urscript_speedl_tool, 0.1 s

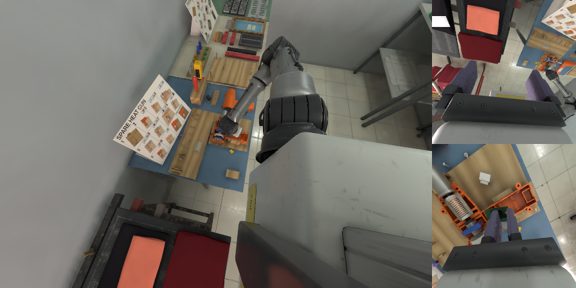R 108 744 369, 30 91 28, 83 -10 -55, 14. L -310 190 -121, 0 100 0, 17 0 98, 94. Base. Head -80 69. Camera 1711, 0 93 36, 100 0 0

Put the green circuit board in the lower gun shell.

speedl(in_tool([0.020, 0.088, 0.050, 0.61, -0.39, -0.89]), a=5) # right
rq_move(230) # right
speedl(in_tool([0.000, 0.000, 0.000, 0.00, 0.00, 0.00]), a=5) # left
rq_move(0) # left
set_base([0.000, 0.000, 0.00])
set_head([0.00, 0.00])
